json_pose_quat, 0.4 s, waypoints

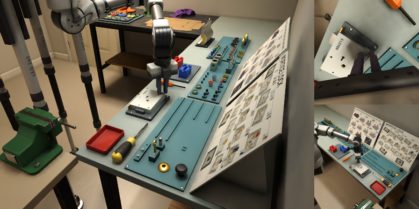R 633 27 41, 0 0 -100, 66 75 0, 17. Camera 967 -723 529, -36 75 -56, 91 42 -2
{"arm": {"position": [0.633, 0.027, 0.041], "rotation": [0.001, -0.352, -0.936, 0.001], "gripper": 0.017}}

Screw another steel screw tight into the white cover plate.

{"arm": {"position": [0.634, 0.011, 0.056], "rotation": [0.001, -0.351, -0.936, 0.001], "gripper": 0.013}}
